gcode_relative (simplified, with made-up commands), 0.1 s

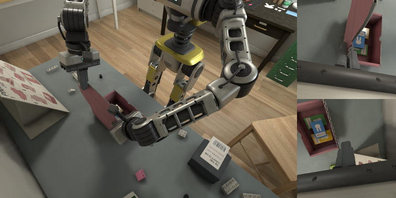R 572 46 269, 25 18 -95, 97 3 26, 0. L 549 184 160, 3 -71 -70, -100 -5 0, 3. Base. Camera 687 468 699, -45 -42 -79, -73 68 5

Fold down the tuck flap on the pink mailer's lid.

T1 G91 G1 X-8.3 Y-0.3 Z-1.3 A0.0 B0.0 C0.0 S0.3
T2 G91 G1 X0.0 Y0.0 Z0.0 A0.0 B0.0 C0.0 S0.0
